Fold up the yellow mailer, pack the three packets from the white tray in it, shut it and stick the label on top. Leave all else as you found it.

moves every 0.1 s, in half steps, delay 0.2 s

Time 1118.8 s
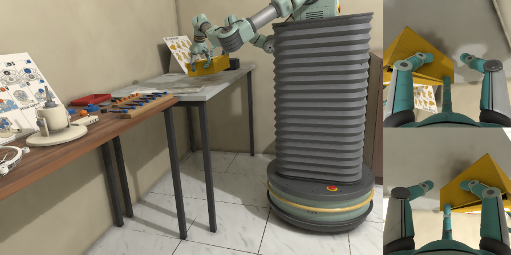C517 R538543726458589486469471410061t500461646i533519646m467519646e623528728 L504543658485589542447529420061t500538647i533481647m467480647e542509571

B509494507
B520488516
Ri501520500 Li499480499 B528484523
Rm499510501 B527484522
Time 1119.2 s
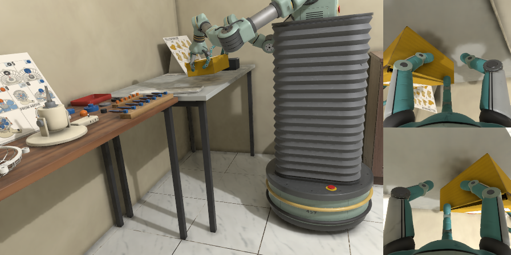C517 R535542726457589486471471409061t500461646i533519646m467519646e618528731 L502543657484589542449529419061t500538647i533481647m467481647e541510573

B517489514
hold
hold
hold
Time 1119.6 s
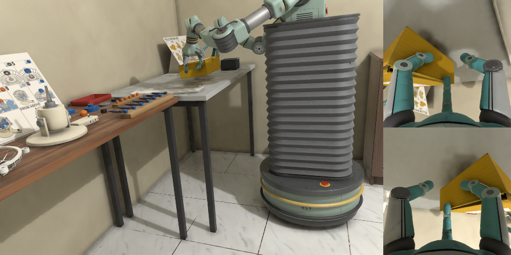C517 R523544731459590483474471408061t500461646i533519647m467519646e609528737 L494544661483590541452529417061t500538647i533481647m467481647e538509575

hold
Rm499511501
hold
Ri501521499
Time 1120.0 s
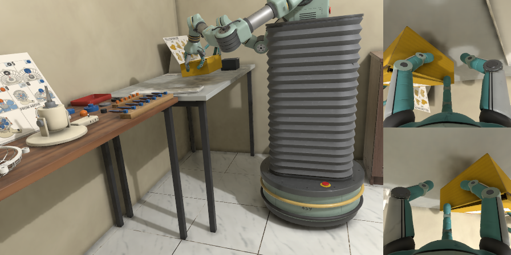C517 R525543729458589484475471408061t500461646i533519647m467519647e609528736 L496543658483589541452529417061t500538647i533481647m467481647e539509575

hold
hold
hold
hold
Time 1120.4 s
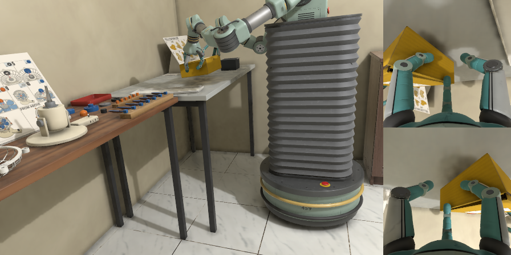C517 R525543729458589483475471408061t500461646i533519647m467519647e609528736 L495543659483589541452529417061t500538647i533481647m467481647e539509575

hold
hold
hold
R495510473i501521498 L515508523
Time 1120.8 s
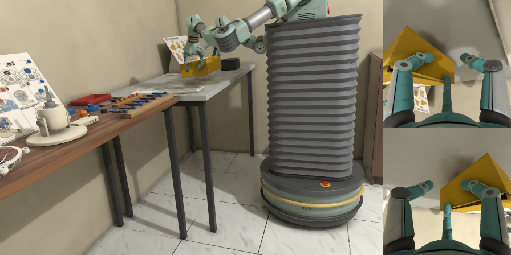C517 R525543730458589483475471408061t500461646i533519647m467519647e609528736 L495543659483589541452529417061t500538647i533481647m467481647e539509575

R495524473 L515522523
R495538474m499511500 L515536523i500480499
R495540474 L515540523
R495536474 L517532523
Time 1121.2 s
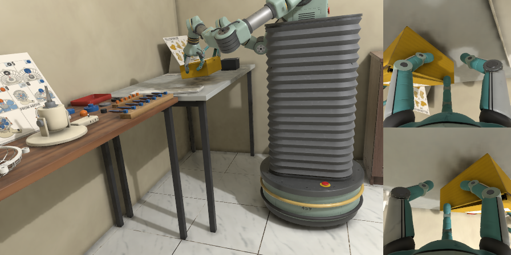C517 R525547729458589484475471408060t500461646i533519646m467519647e610530735 L495547659483590541452529417060t500538647i533481647m467481647e539511575

R495526474 L517524523m499491500
R495518474 L515516523
R495512474i501521499 L515512523
R495508474m498511500
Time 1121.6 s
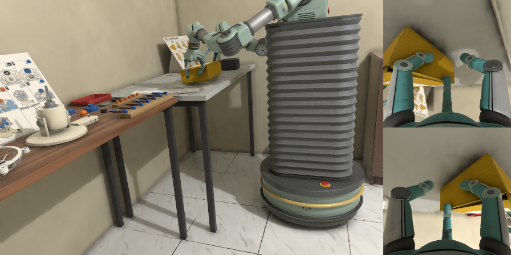C517 R525552729458589483475471408061t500461646i533519646m467519647e612532734 L495552659483590541452529417060t500538647i533481647m467481646e541514575

hold
hold
Ri502521500
Rm498511501 Lm499491501
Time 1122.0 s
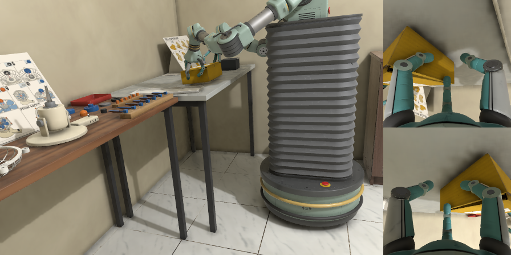C517 R525553729458589483475471408061t500461646i534519647m467519646e612533733 L495553659482589542452529417061t500538647i533481647m467481646e542515575

Li499479498
hold
R493500474 L515500523
R493502478i501520499e491506479 L514502520i500479499
R498502484 L511502515
R500500489i500520499 L507500509
R500500494 L504500501
R500498494m498509501 L502492494i501481499m500493501
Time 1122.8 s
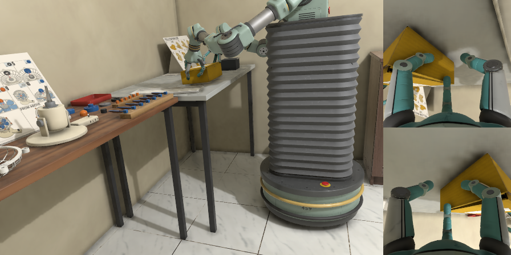C517 R525554730458589483475470408062t500461646i534521647m467520646e613533733 L495554659482589542452529417061t500538647i532480646m466480646e542515575

Ri501516498m498507501 L499480487m500495501
Ri500515498m499505501 L499456487t500495500i495504500m506506500
Ri501511499m500503500 L499426491i494510501m508510500
Ri502507500m500497500 L512414509493496497500t500495500i497508500m503507499
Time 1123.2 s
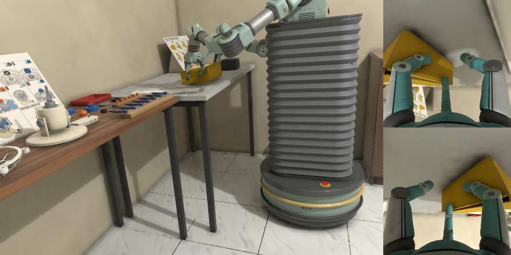C517 R525554730458589483474470408067t500461646i532528647m466527647e613533733 L495553657483589542452530417065t500538647i532474646m467475647e541514573

Ri502502500m501492499 L532418534479494494500t500495500i497504500m504505499
R504498500i501498500m501492499 L556440560459492489500t500492498i491506497m509506497
Ri500496500 L575460584446490486500t500485495i481511492m519512492
Ri500491501 L587474597434488483500t500501500i501500500m499500500
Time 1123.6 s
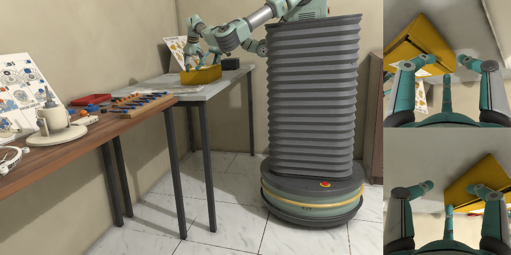C517 R525554729458589482474470408069t500461646i533534646m466523647e613533732 L497541659484592537455526415046t500531647i527484647m473484647e536504578

Ri499490500 L594480602430488482500i507496503m493496503
Ri500490500m500499500 L579482584439490485500
L551486552462492492500
L523490519482496497500
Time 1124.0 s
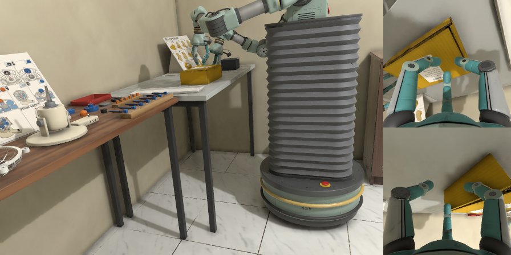C517 R525554729458589483474469408063t500461646i533524647m466520647e613533732 L511538673493600502461499408039t500529646i524486646m476486646e531487608

hold
Ri500499500 L501496496
hold
hold
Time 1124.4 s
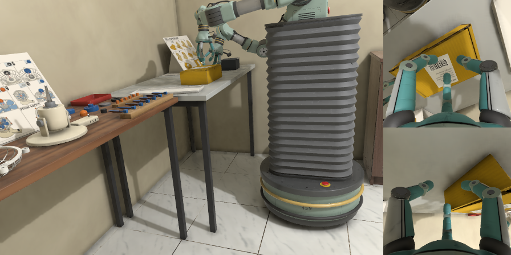C517 R525554729457589482474469408062t500461646i534520646m466519647e613534733 L515536677495599489464488408044t500530646i526485647m474485647e532483615

hold
R503496499
hold
R503496497
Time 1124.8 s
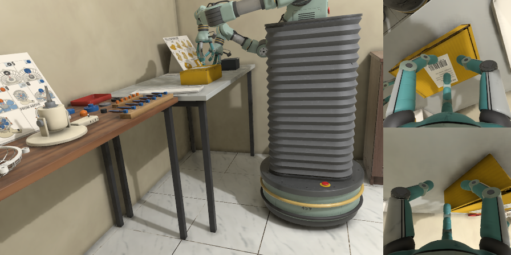C517 R525554729458589482474469408062t500461646i534519646m466519647e613533733 L515536678495599489463488408044t500530646i526485647m474485647e532483615

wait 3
R499500491 L504512512500516500500t500504500i503498500m497498500e512528519
R494502483 L503528525500530500500
R491504477 L506538528500532500500
R493502480 L505536521500522500500
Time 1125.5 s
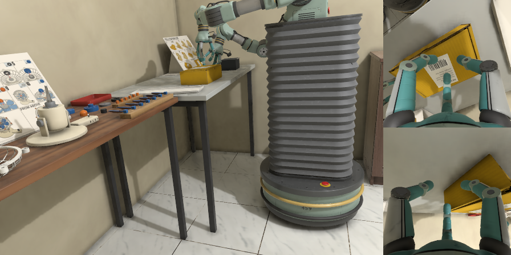C517 R525554729457589482474469408062t500461646i534519646m466519647e613534732 L515537678495599490460488409047t500532646i527484647m473484647e533486617

L505530510500512500500
R501496492 L503524503
L503520499
R501496496 L503516499
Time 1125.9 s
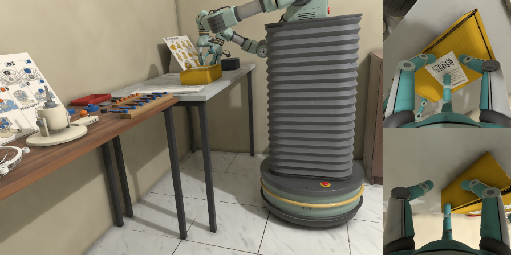C517 R524555726458589482474469408062t500461646i534519646m466519647e612534731 L516544682494599490449488415051t500534646i529483647m471483647e535491620

L503514499
Rm501500500 L503514499m499500500
L501510496
Lm498499501
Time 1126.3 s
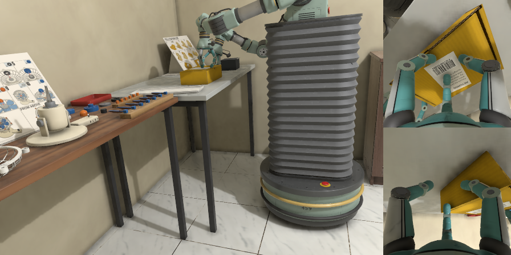C517 R524555726458589482474469408061t500461646i534519646m466519647e612534730 L516546683494599490448488415050t500534646i529483647m472484646e536493620

hold
Lm497498502
Li501500500
Ri499501500
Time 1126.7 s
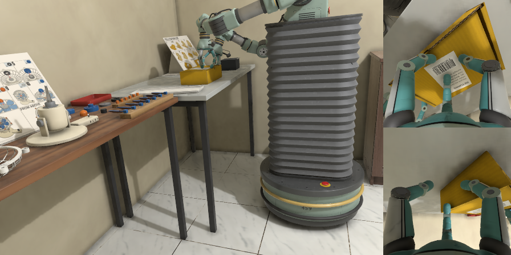C517 R524555726457589482474469408061t500461646i534519646m467519647e612534730 L516547683493599491448489415050t500534646i529483647m473484645e536494620

Lm496497502
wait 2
Lm495497503
hold
R500498496
Lm494496503
hold
Lm493496503
Rm500501500
hold
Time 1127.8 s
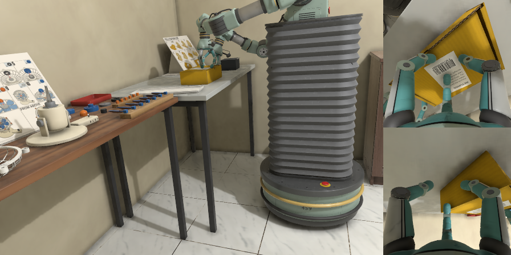C517 R524555726458589482474469408061t500461646i533519646m467519647e612534730 L516547683493599491448489415050t500534646i529483647m472484646e536494619

Ri499501501 L500502496m492495503
L498488495
L477482487
L445484477m492496502
L433492473m499500500
Ri500501499 L448504478m504503498
